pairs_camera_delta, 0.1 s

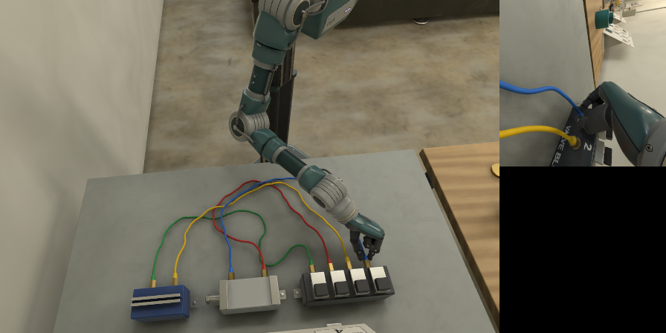R 318 244 853, 6 97 24, 100 -6 -3, 2, tips 15 35 125, 16 58 126, 6 45 63, -10 43 55, -22 42 51. Base. Camera 910, -4 -53 -85

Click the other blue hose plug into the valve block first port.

position x=-1 y=-5 z=-3 rotation rx=+0.1 ry=+0.0 rz=+0.0 grip=+1 thumb thumb_x=+0 thumb_y=+0 thumb_z=+0 index index_x=+0 index_y=+1 index_z=+0 ring ring_x=+0 ring_y=-1 ring_z=+0 little little_x=+0 little_y=+0 little_z=+0 | base forward=+0 left=+0 turn_left=+0.0
